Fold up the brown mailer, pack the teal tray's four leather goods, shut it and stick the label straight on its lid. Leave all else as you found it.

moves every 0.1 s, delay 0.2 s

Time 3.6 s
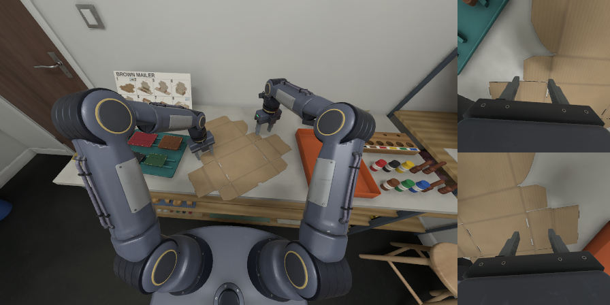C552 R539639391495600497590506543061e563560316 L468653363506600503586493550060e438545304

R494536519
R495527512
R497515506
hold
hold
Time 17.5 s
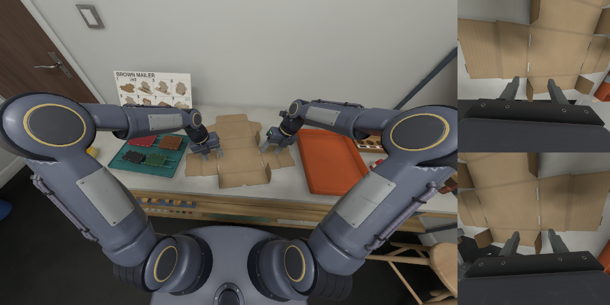C552 R545638360475597497596526511061e578546294 L479638352525597502596474511060e429540293

R548525514501500496500 L448525504
R544529512 L454529502500500502500
R528530508 L471530501
R512527503 L488527500
R502516500 L497516499
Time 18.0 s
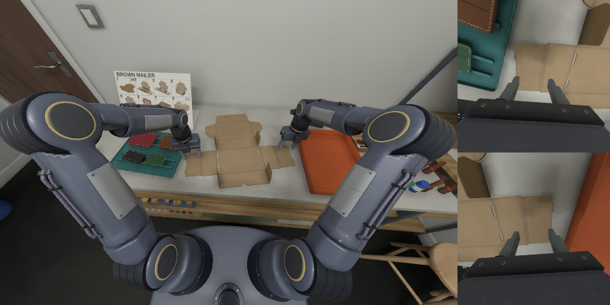C552 R569648370492600499599508512061e579552302 L452648356508600500599492512060e427543297

R500505499 L499505499
hold
hold
R499509499 L500508499501500500500
R498517498500500499500 L500516498
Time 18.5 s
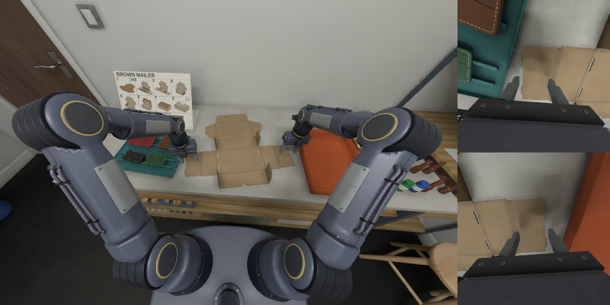C552 R572655371493600499599508512061e581556305 L449655357507600500599493512060e426545300

R498517498 L501517497
R498509499 L501510499
R498504498 L502504499
R497501498 L504501500
R494501498 L506501500
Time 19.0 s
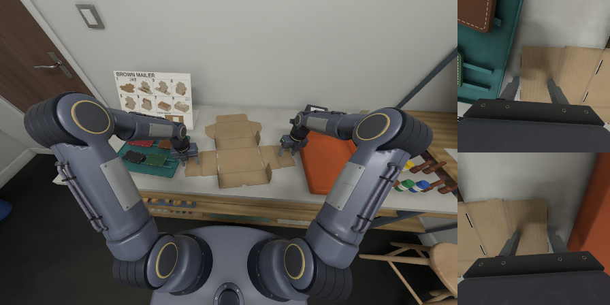C552 R571661371493600499599507512061e581558307 L449661356507600501599493512060e427547303

R493501498 L508500500
R494499498 L506499500
R494497498 L505497500
R494492499 L506491499
R493486499 L506486499
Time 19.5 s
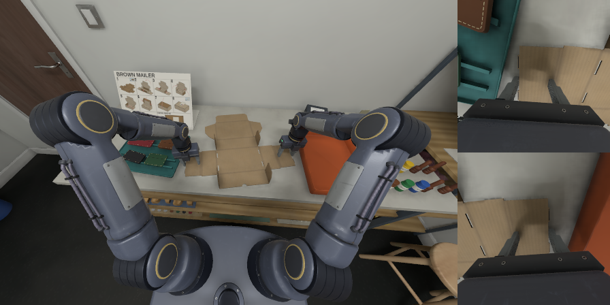C552 R571661371495600499599505512062e580557307 L450661356506600501599494512061e428547304

R491481499 L508482500
R488480498 L511480501
R485480498 L514479501
R484482498 L515481501
R487489498 L512488501
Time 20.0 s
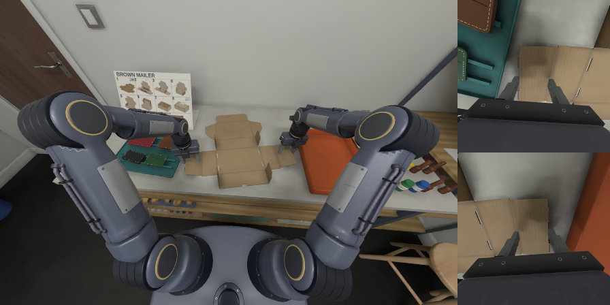C552 R570655371495600499599505511062e579554304 L452655356505600501599495512061e428545300

hold
L505500500
hold
R496502499 L503502500
R504507500 L495507499
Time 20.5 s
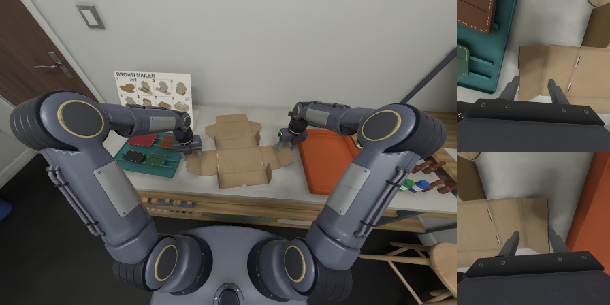C552 R567649370495600499599505511062e577552303 L455649357505600501599495512061e429543299

R512515501 L487514498
R513523501 L486522498
R509526500 L490526498
R505521499 L495521498
R500512499 L500512498
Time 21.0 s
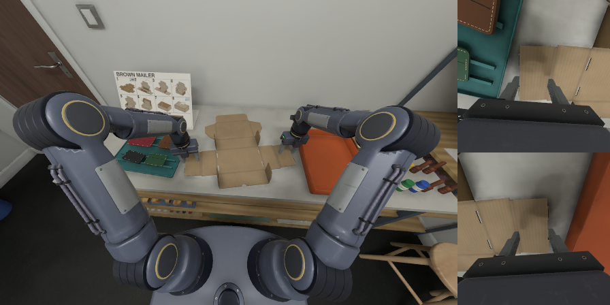C552 R571656371494600499599506512061e579555305 L450656356507600501599493512060e427545300

R496503499 L504503500
R494499498 L506499500
R495494498 L505494500
R495488499 L504488499
R493481499 L506481500
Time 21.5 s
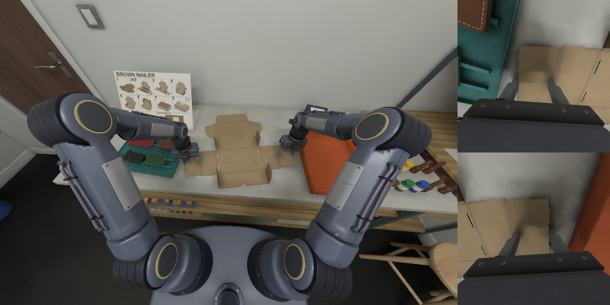C552 R570661370494600499599506512061e580557307 L451661356507600501599493512060e427547303

R492477499 L507477500
R489473498 L510473501
R486470498500500502500 L513470501
R481464497500500506500 L519464501501500495500
R477460497499500510500 L524460502501500489500
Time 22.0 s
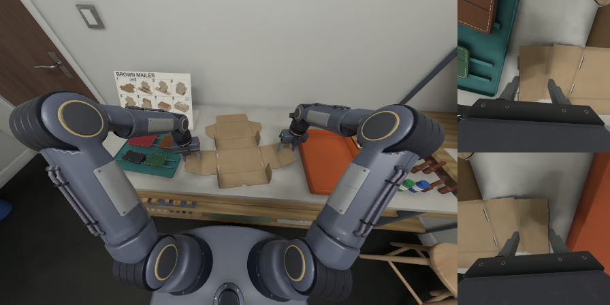C552 R567650370494600499599506512061e578553303 L454650357507600501599493512060e428544299

R470459496499500513500 L529459502502500486500
R465461495498500515500 L534461503502500485500
R461466495498499516500 L539466503502500484500
R460474495498499515500 L540474504502500485500
R460482495498500514500 L539482504501500486500
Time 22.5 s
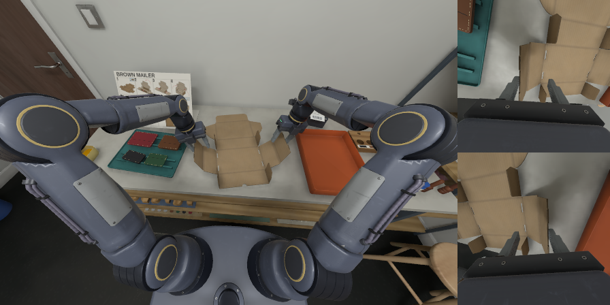C552 R553630369474596497596526511061e578548297 L468630358526596504596473511060e426540291

R461488495499500513500 L538489504501500487500
R466494495499500511500 L534494503501500489500
R471497496499500509500 L530496502501500491500
R477499496 L523499501501500495500
R482501497500500502500 L518501501
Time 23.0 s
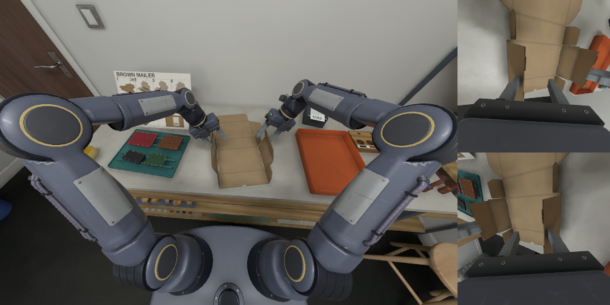C552 R534623366453588495588547511061e578548296 L487623361547588506588453511060e426541293

R489500498 L510500500
R499500499500500499500 L501500499
R515500500501500494500 L484500497500500505500
R531503502501500489500 L468503496499500511500
R542508504502500486500 L458507494498500515500
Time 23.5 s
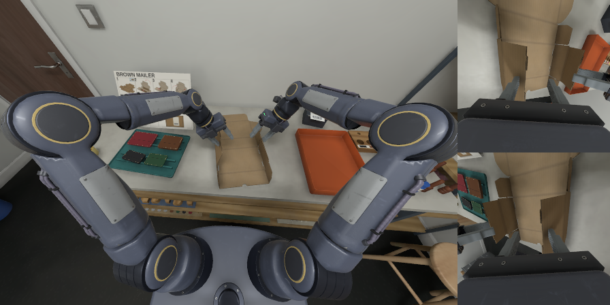C552 R529624366452588494587548510061e577548297 L492624361549587506587451510060e428541295

R548514505502500484500 L453515494498500517500
R547521505502500483500 L453521494498500517500
R544524504502500483500 L454524494498500517500
R534518503502500484500 L464518495498500516500
R525510502502500485500 L474511496499500515500
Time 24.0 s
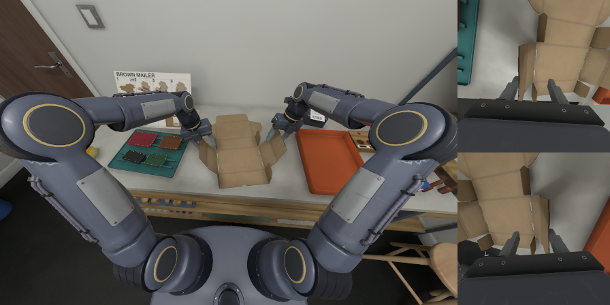C552 R551631369477597497596524512061e577547297 L470630359524597503596476512060e428540292

R512503501501500491500 L487503498500500510500
hold
R501499499500500499500
R500499499
R499497500501499500540 L501497499500501500510
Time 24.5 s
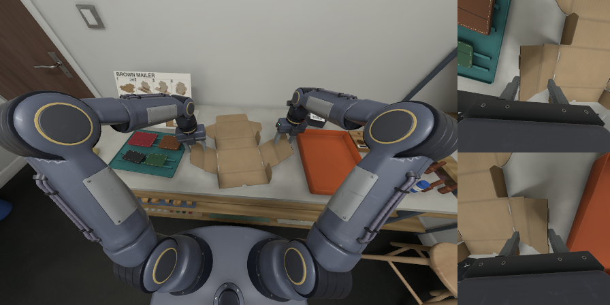C552 R559635370493600499599507512061e575547298 L461635358507600502599493512060e430540293

R495485506500491500500 L505486499500508500500
R491472513500482500500 L509474499500516500500
R488476516499474501500 L513477499501525501500
R487487515499469501500 L516488499501530501500
R486496514499466501500 L518497499501532501500
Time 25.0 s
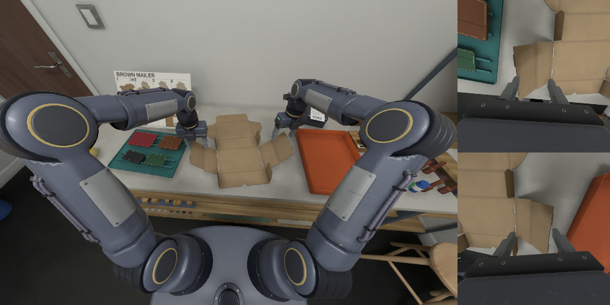C552 R557628373493600498596507528085e574548299 L464628358507600501600494497062e430539292

R486497514499466500500 L517499499501532501500e501505511
R486497514499465500500 L518499498501532501500e501506512
R486497514499466501500 L517499499501531501500
R486497513499466501500 L517499499501532501500
R486497514499466501500 L518499499501532501500
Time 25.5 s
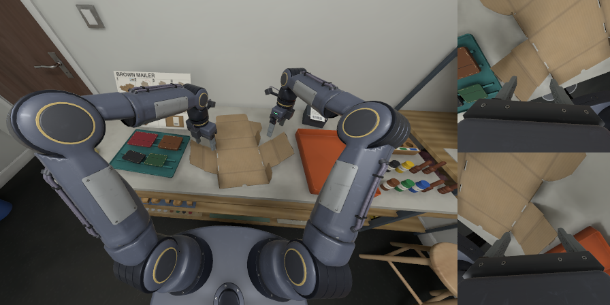C552 R550625381495600492562509578101e571555309 L473626357504600499582496443070e431541295

R485499514500465501500 L518499498501532502500
R485503514500467501500 L519500499501532501500
R483514514500470500500 L522503500501532501500
R481527513499476500500 L526510500501529501500
R482533509500486500500 L535522502501521501500
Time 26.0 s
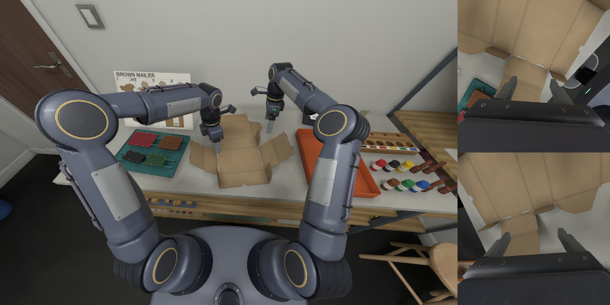C552 R542626389499599489506511599101e564564319 L483626358502600499537499407070e433543300

R487529505 L541533503501510500500
R493517501 L545539503
R498506500500500500500 L543539504
L535533503
L524523502
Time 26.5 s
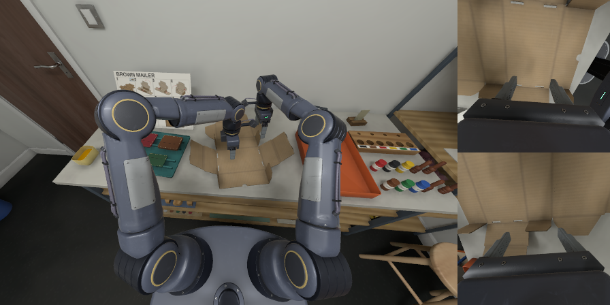C552 R536639392502599488488512599101e559572325 L502641359500600500512500401070e445550312

L513512501
hold
hold
hold
hold
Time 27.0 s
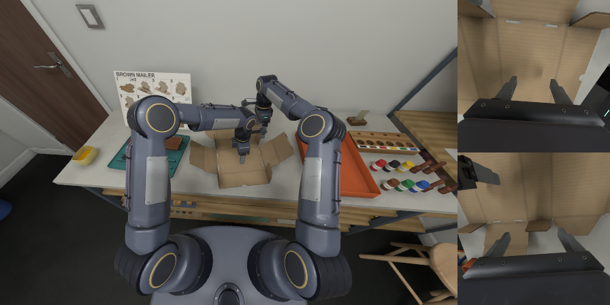C552 R536639392502599488488512599101e559572325 L511650360500600500512500401070e454557318

R500514498e506507503 L499515499
R501527497e508511505 L499529499500501500500
R501529497e506510504 L499531499
R501519497e503505502 L499522500
R500509494 L499516499
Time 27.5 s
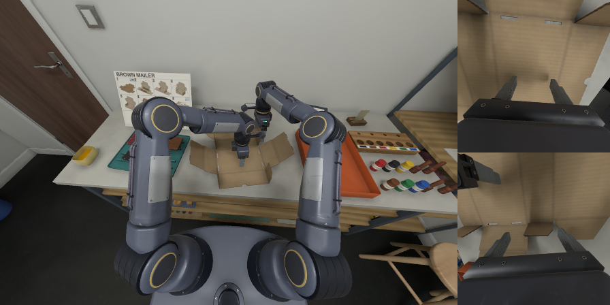C552 R536646392501599488488512599101e561574326 L511658360500600500511500401070e455559320

R501503493 L499512499
R501499493 L499513499
R501497494
R500493491
R500489488
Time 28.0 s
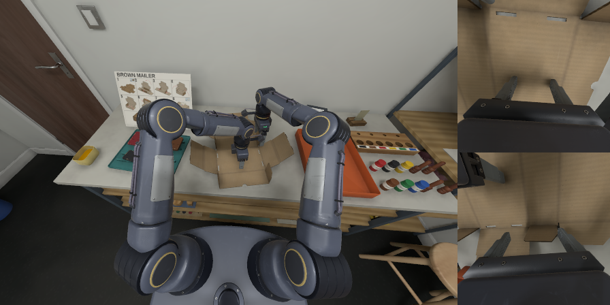C552 R537650390502599489488511599101e563574326 L511661361501600500511500401070e456562322

R501486484
R502486480
R502487476
R502489473
R502493471
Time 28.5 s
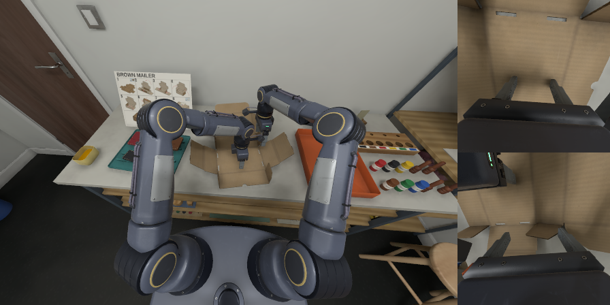C552 R537644385501600490488510599102e566567321 L511661361501600500511500401070e456562322

R502496469497500500500
R502500469
R503503471
R503506474
R503508476
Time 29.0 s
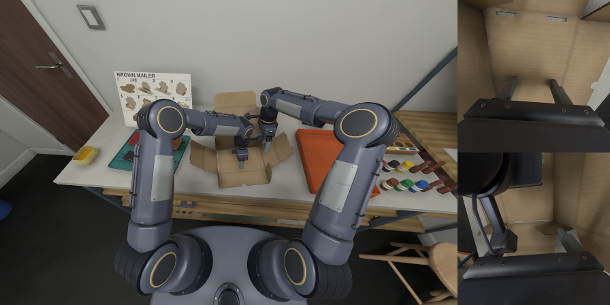C552 R538640372501600490488510599101e571558312 L511661361501600500511500401070e456562323

R502509480
R501509485
R501506491
hold
R500503498
